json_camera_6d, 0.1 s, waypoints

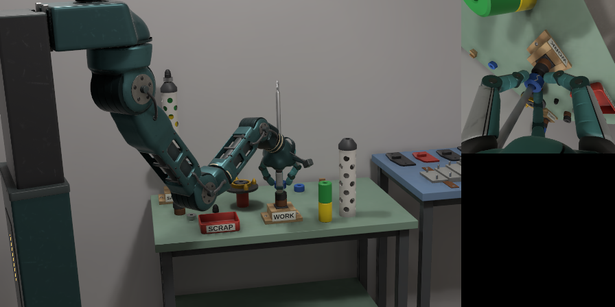R 141 88 1988, 7 75 66, -89 34 -29, 32, tips 0 -26 152, 17 10 150, -23 13 152. Base. Camera 721, -4 -96 -26
{"arm": {"position": [0.141, 0.088, 1.988], "rotation": [0.447, 0.563, -0.695, -0.892, 0.345, -0.294], "gripper": 0.032, "thumb": [0.000, -0.026, 0.152], "index": [0.017, 0.010, 0.150], "middle": [-0.023, 0.013, 0.152]}, "base": [0.000, 0.000, 0.000]}

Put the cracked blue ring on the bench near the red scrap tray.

{"arm": {"position": [0.138, 0.033, 1.974], "rotation": [0.444, 0.564, -0.696, -0.893, 0.342, -0.292], "gripper": 0.016, "thumb": [0.000, -0.022, 0.151], "index": [0.016, 0.010, 0.150], "middle": [-0.017, 0.010, 0.150]}, "base": [0.000, 0.000, 0.000]}
